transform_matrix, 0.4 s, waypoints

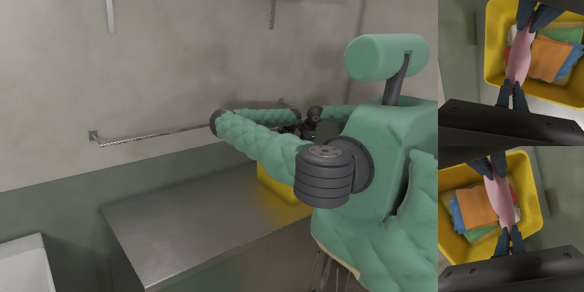R 708 -534 253, 37 -5 -93, 89 -28 37, 7. L 743 -431 249, 33 -17 -93, -89 28 -37, 8. Base. Camera -270 881 948, 70 -59 -40, -64 -77 3
right matrix: 0.274 0.886 0.373 0.708 0.960 -0.276 -0.048 -0.534 0.061 0.372 -0.926 0.253; gripper: 0.007
left matrix: -0.322 -0.886 0.333 0.743 -0.945 0.278 -0.174 -0.431 0.062 -0.370 -0.927 0.249; gripper: 0.008
base: 0.000 0.000 0.000

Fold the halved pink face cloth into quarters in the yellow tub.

right matrix: 0.276 0.884 0.377 0.708 0.959 -0.279 -0.049 -0.534 0.061 0.376 -0.925 0.253; gripper: 0.005
left matrix: -0.325 -0.884 0.336 0.743 -0.944 0.280 -0.177 -0.427 0.062 -0.375 -0.925 0.250; gripper: 0.004
